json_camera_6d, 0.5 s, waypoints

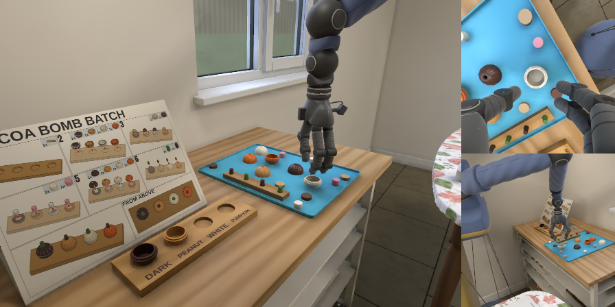R 227 21 805, 1 93 38, 18 37 -91, 55, tips 0 -39 177, 15 39 178, -15 38 178. Base. Camera 415, -1 -93 -37
{"arm": {"position": [0.227, 0.021, 0.805], "rotation": [0.983, -0.081, 0.166, 0.185, 0.368, -0.911], "gripper": 0.055, "thumb": [0.000, -0.039, 0.177], "index": [0.015, 0.039, 0.178], "middle": [-0.015, 0.038, 0.178]}, "base": [0.000, 0.000, 0.000]}

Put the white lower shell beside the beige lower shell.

{"arm": {"position": [0.240, 0.040, 0.822], "rotation": [0.983, -0.087, 0.163, 0.184, 0.373, -0.909], "gripper": 0.055, "thumb": [0.000, -0.039, 0.177], "index": [0.015, 0.038, 0.178], "middle": [-0.015, 0.038, 0.178]}, "base": [0.000, 0.000, 0.000]}
